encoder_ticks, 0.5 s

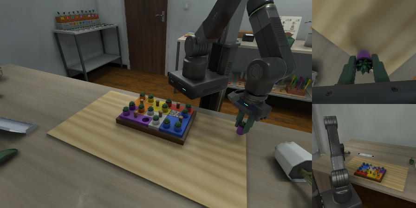R joints -80 46 92 0 42 89, 207 464 56, 0 0 -100, -14 -99 0, 28. Torso joints 416. Base. Camera 715 707 454, -40 -74 -54, -88 48 0
1137,2572,3092,2044,2527,3055,28,416,0,0,2048

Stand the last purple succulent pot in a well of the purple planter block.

1227,2468,3110,2045,2611,2964,25,416,0,0,2048
